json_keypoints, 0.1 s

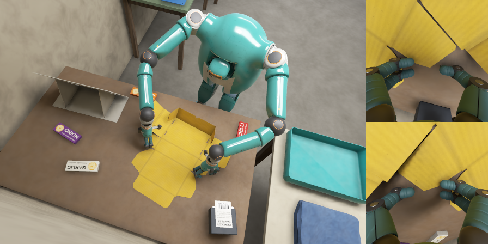R 633 -151 2, 21 1 -98, 56 82 13, 45, tips 0 -31 127, 12 31 130, -12 31 130. L 607 232 2, 22 3 -98, -67 73 -13, 45, tips 0 31 128, 12 -31 131, -12 -31 130. Base. Camera 948 247 1146, -42 -22 -88, -56 83 5
{"right": {"points": [607.4, -152.6, 119.1, 614.8, -178.0, -2.4, 651.4, -124.8, 6.2], "thumb": [0.0, -31.0, 127.5], "index": [11.5, 31.2, 130.2], "middle": [-11.5, 31.1, 130.3]}, "left": {"points": [580.8, 228.7, 119.5, 585.4, 255.4, -1.8, 629.1, 208.3, 6.8], "thumb": [0.0, 31.0, 128.0], "index": [11.5, -30.8, 130.7], "middle": [-11.5, -30.8, 130.3]}, "base": [0.0, 0.0, 0.000]}

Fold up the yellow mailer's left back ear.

{"right": {"points": [607.2, -151.0, 115.2, 614.1, -176.8, -6.5, 651.9, -121.8, 2.6], "thumb": [0.0, -33.0, 130.5], "index": [11.5, 31.5, 130.3], "middle": [-11.5, 30.7, 130.4]}, "left": {"points": [580.0, 227.8, 114.9, 583.7, 254.7, -6.8, 629.3, 205.6, 2.5], "thumb": [0.0, 34.0, 131.0], "index": [11.5, -31.0, 130.5], "middle": [-11.5, -31.0, 130.4]}}
